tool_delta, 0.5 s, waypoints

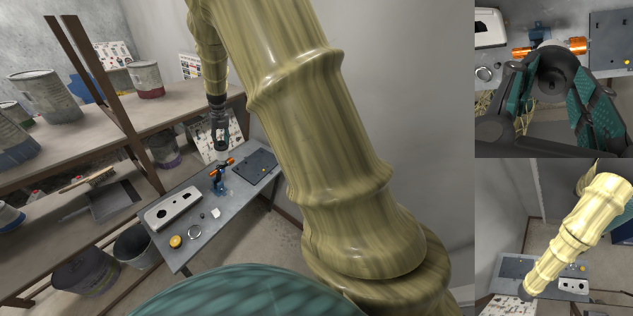R -82 465 647, 1 100 -3, 92 0 39, 45. Base. Head -19 42. Camera 801, 0 67 74, 100 0 0

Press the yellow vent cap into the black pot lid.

R499527470500500500481 B500500500
